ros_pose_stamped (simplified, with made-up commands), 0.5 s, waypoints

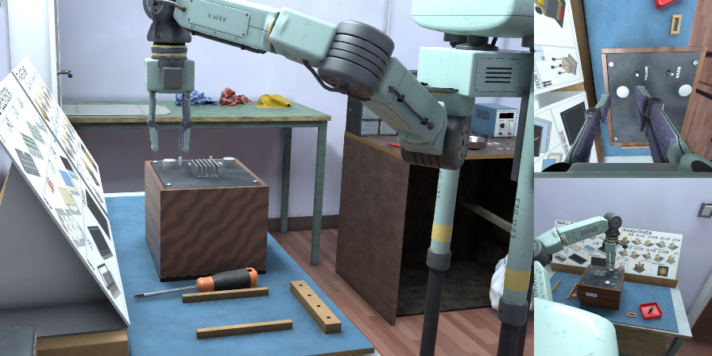R 740 -49 223, 0 0 -100, -100 -1 0, 39. Base. Camera 868 1120 441, -25 -94 -24, -97 25 4
pose: {position: {x: 0.7404, y: -0.0485, z: 0.2228}, orientation: {x: 0.712, y: -0.702, z: -0.003, w: 0.000}}
gripper: {position: 0.0391}
base: {forward: 0.0000, left: 0.0000, turn_left: 0.000}

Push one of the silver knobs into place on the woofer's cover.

pose: {position: {x: 0.7420, y: -0.0528, z: 0.2218}, orientation: {x: 0.718, y: -0.696, z: 0.001, w: -0.001}}
base: {forward: -0.0001, left: 0.0002, turn_left: 0.000}
